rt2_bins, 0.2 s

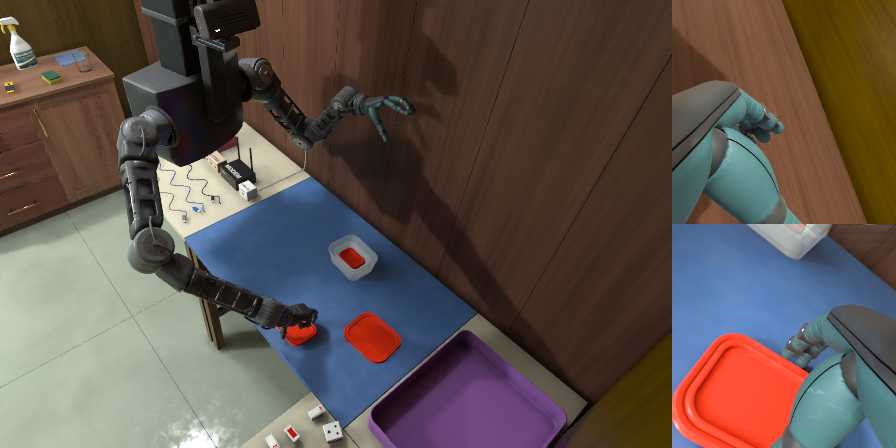R 558 -217 26, 1 1 -100, 32 95 1, 95, tips 15 -8 123, 24 101 125, 7 102 125, -10 42 59. L 590 242 557, 88 -28 -38, -43 -10 -90, 96, tips 15 12 123, 21 -106 124, 4 -106 125, -13 -107 122. Base. Camera 1040 -880 1312, -35 62 -70, 84 54 6

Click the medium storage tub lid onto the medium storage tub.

0 128 128 135 128 128 128 41 128 128 128 128 128 128 128 128 128 128 127 129 128 128 128 128 128 128 0 128 128 128 128 128 128 128 128 128 128 128 128 128 128 128
